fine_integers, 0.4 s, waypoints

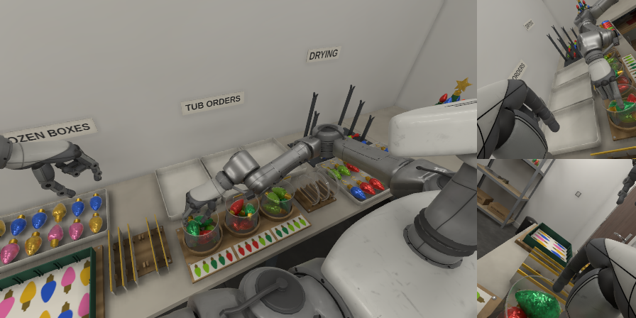R 459 250 105, 0 35 -94, 0 94 35, 24, tips 14 22 134, 17 78 135, 7 47 70, -11 45 62. L 521 480 313, 6 -16 -99, -36 92 -17, 28, tips 14 -21 134, 17 -81 136, 7 -47 80, -11 -44 71. Base. Camera 31 328 685, 69 -37 -62, -46 -89 2
45899,25038,10546,65,30906,5520,2429,1395,2240,13398,1707,7835,13530,714,4742,7030,-1071,4549,6239,52137,48024,31345,-5807,30439,-2637,2753,1364,-2060,13417,1665,-8136,13565,695,-4728,7983,-1067,-4372,7090,0,0,0

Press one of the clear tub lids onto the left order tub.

46020,23920,14661,141,31312,2681,2785,1404,2044,13396,1607,8078,13530,713,4720,7913,-1070,4374,7024,52148,48010,31345,-5807,30439,-2637,2749,1305,-2108,13417,1666,-8137,13563,695,-4729,7923,-1065,-4374,7077,-20,6,0
